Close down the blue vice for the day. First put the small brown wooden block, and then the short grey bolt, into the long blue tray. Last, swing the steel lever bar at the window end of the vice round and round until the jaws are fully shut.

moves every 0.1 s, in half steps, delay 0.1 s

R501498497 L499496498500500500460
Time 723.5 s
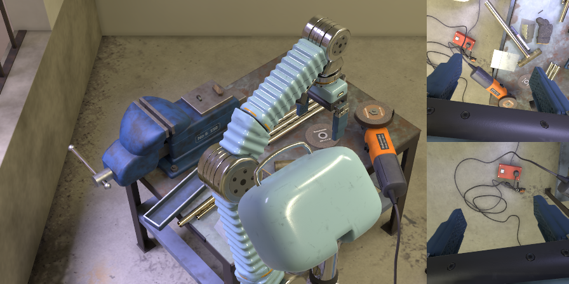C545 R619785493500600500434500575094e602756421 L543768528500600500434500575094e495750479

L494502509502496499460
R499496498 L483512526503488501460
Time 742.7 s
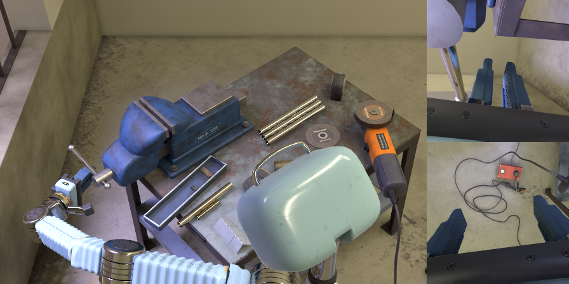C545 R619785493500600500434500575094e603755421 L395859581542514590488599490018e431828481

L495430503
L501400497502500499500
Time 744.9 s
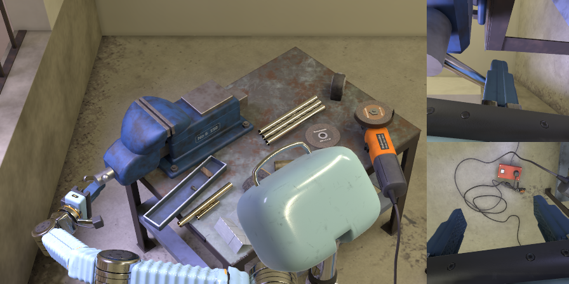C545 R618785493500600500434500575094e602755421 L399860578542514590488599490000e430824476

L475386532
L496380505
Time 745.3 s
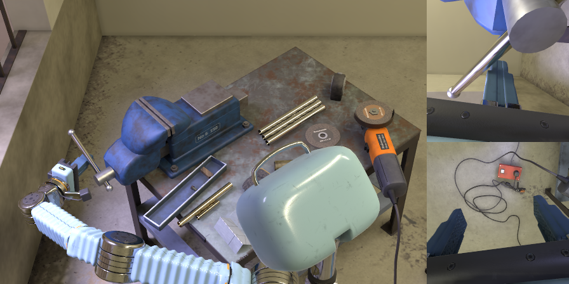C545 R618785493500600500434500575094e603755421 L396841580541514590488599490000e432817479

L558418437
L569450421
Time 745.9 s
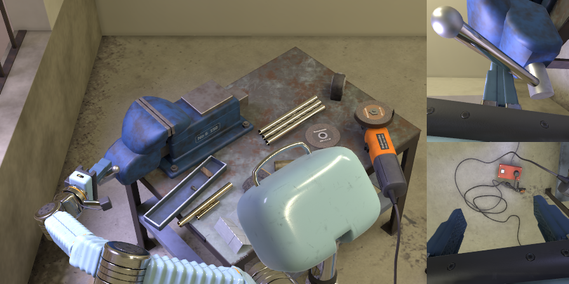C545 R619785493500600500434500575094e602756421 L415830559540514590488599490000e440792453

L534594460
L516606483
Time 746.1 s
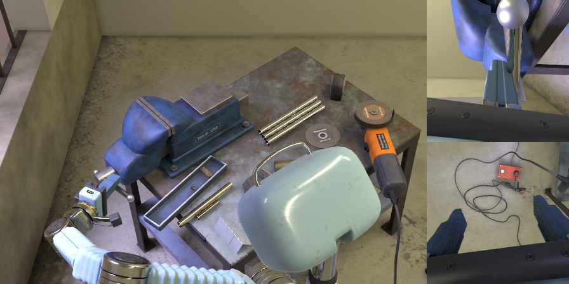C545 R619785493500600500434500575094e602756421 L419839554541513590488599491000e441792447

L498606504
L476600531
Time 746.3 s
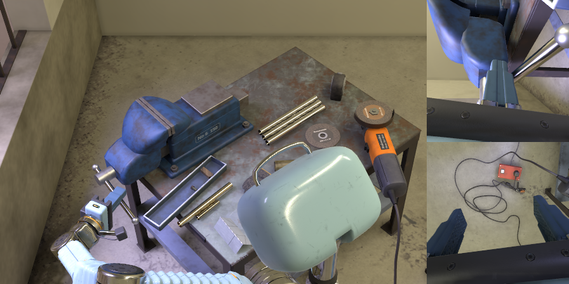C545 R619785493500600500434500575094e602755421 L420850553541513590488599491000e438798445

L457584552
L442558570
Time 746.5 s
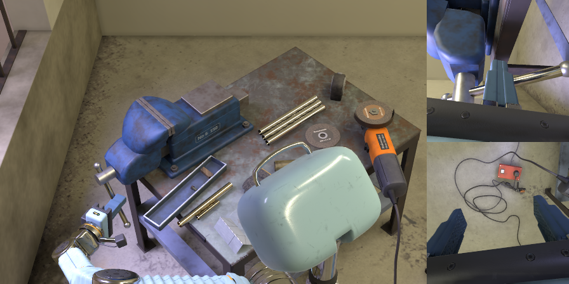C545 R619785493500600500434500575094e602755421 L418860557542513590488599491000e434808448

L432530581e484560596
L430496585e494542602
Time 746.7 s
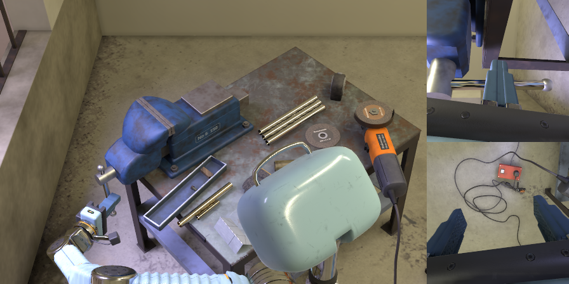C545 R618785493500600500434500575094e602755421 L411866564542513590488599491000e431816456

L434466580
L445438568
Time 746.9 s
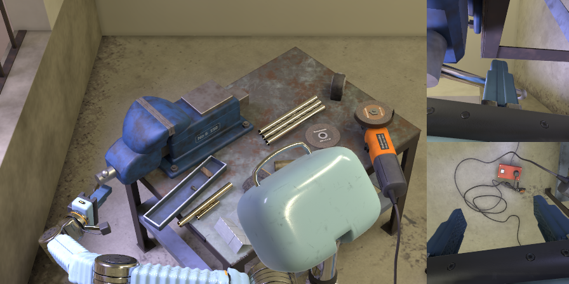C545 R619785493500600500434500575094e602756421 L403864575542514590488599491000e430822471

L458424554
L473428533
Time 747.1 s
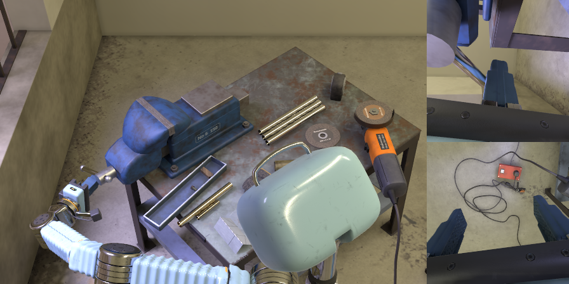C545 R618785493500600500434500575094e602756421 L399859579542514590488599490000e430823475

L487442517
L496464505
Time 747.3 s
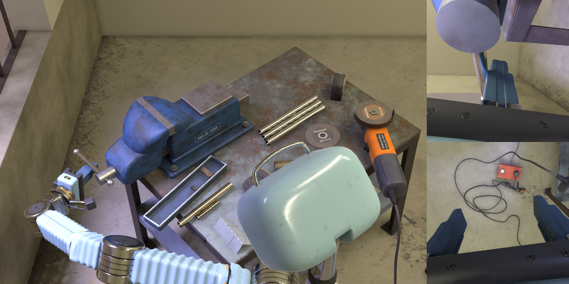C545 R619785493500600500434500575094e602756421 L397853582542514590488599490000e431822480

hold
hold
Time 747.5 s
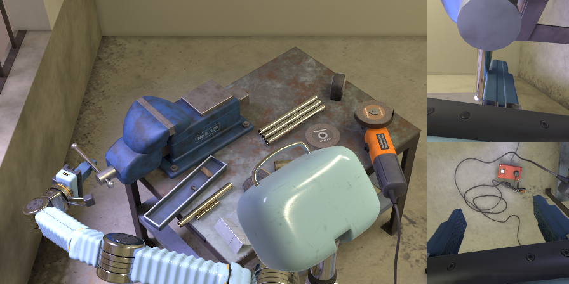C545 R618785493500600500434500575094e603756421 L396851582542514590488599490000e432821480

hold
L492498479
L479508454
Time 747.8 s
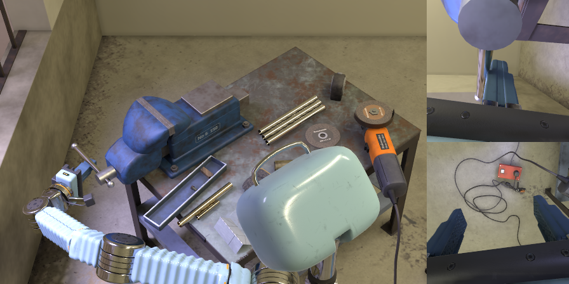C545 R619785493500600500434500575094e603756421 L396851582541514590488599490000e432821480

L467504426
L464494417
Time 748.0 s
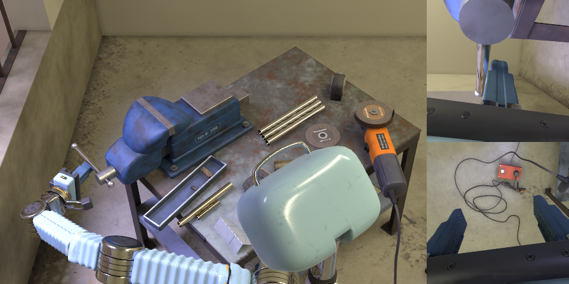C545 R619785493500600500434500575094e603755421 L394852578541514590488599490000e431822478

L465486419
L473488437e497498483
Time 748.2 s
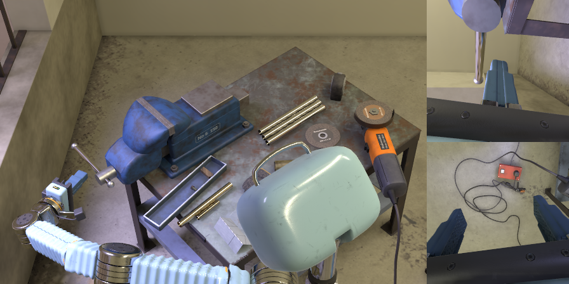C545 R619785493500600500434500575094e603756421 L390852570541514590488599490000e430822474

L484492463e499500494
hold
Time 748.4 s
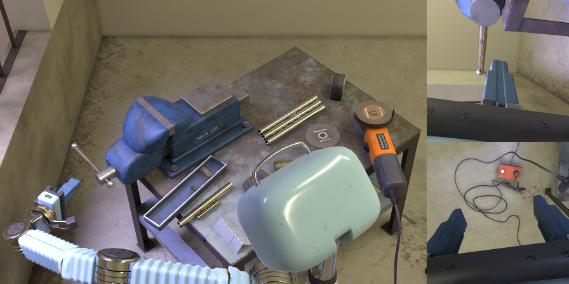C545 R619785493500600500434500575094e603756421 L387851563541514590488599490000e430822471

hold
hold
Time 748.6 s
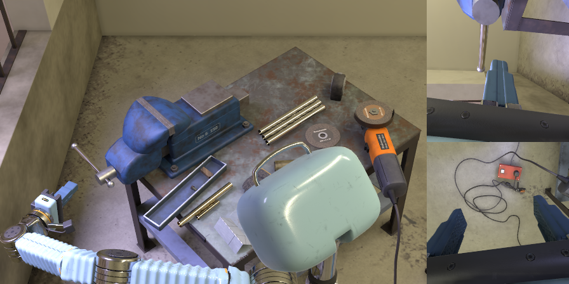C545 R619785493500600500434500575094e602756421 L387851561541514590488599490000e430822471

hold
L500496500500500500540
L500496500500500500540
